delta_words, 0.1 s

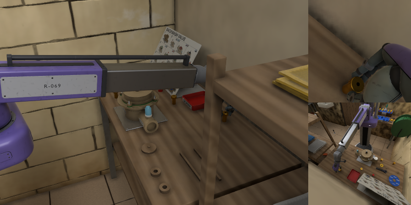R 288 651 1047, -8 100 -3, 93 9 36, 22, tips 15 27 122, 24 64 123, 6 65 123, -9 31 78, -18 32 70. Base. Camera 694, -2 49 87, 100 4 0

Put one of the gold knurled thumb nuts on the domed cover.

R right 0 close 18t502519493i498491497m500491496r500499496l501499497 B500500500
